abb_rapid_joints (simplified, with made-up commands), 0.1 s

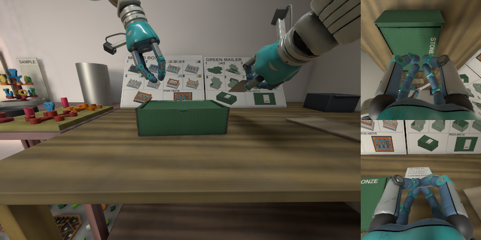R joints 114 61 -113 135 26 -77 -105, 520 -199 129, 92 -3 -38, -29 -71 -64, 0, tips 0 -6 118, 8 0 118, 0 6 117, -6 0 118. L joints 100 42 -73 77 112 -80 -76, 529 65 140, 2 -34 -94, 68 70 -24, 12, tips 0 13 123, 12 0 123, 0 -13 123, -13 0 123. Torso joints 389. Base. Head 0 17. Camera 171 0 125, 96 0 -30, 0 -100 0
T_ROB_R: MoveAbsJ [114.4,60.9,-112.5,134.7,26.1,-77.3,-105.4], v10, fine, tool0;
T_ROB_R: g_MoveTo 0.0;
T_ROB_R: Set_thumb [0.0,-6.5,117.6];
T_ROB_R: Set_index [8.1,0.0,118.2];
T_ROB_R: Set_middle [0.0,6.1,117.2];
T_ROB_R: Set_ring [-5.8,0.0,117.7];
T_ROB_L: MoveAbsJ [99.6,41.9,-72.6,76.8,111.9,-80.0,-76.1], v10, fine, tool0;
T_ROB_L: g_MoveTo 12.3;
T_ROB_L: Set_thumb [0.0,12.9,123.4];
T_ROB_L: Set_index [12.5,0.0,122.8];
T_ROB_L: Set_middle [0.0,-12.8,122.9];
T_ROB_L: Set_ring [-12.7,0.0,123.2];
Set_torso [388.6];
Set_base [0.0,0.0,0.0];
Set_head [-0.1,17.2];

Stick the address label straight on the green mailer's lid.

T_ROB_R: MoveAbsJ [115.0,51.1,-108.7,133.1,31.1,-83.5,-102.3], v400, fine, tool0;
T_ROB_R: Set_thumb [0.0,4.9,109.4];
T_ROB_R: Set_index [-12.9,0.0,102.2];
T_ROB_R: Set_middle [0.0,-13.9,102.1];
T_ROB_R: Set_ring [14.3,0.0,101.6];
T_ROB_L: MoveAbsJ [99.5,42.0,-72.7,76.8,111.9,-80.0,-76.1], v10, fine, tool0;
T_ROB_L: g_MoveTo 12.5;
T_ROB_L: Set_thumb [0.0,12.6,123.4];
T_ROB_L: Set_index [12.8,0.0,123.0];
T_ROB_L: Set_middle [0.0,-12.3,123.0];
T_ROB_L: Set_ring [-12.7,0.0,123.5];
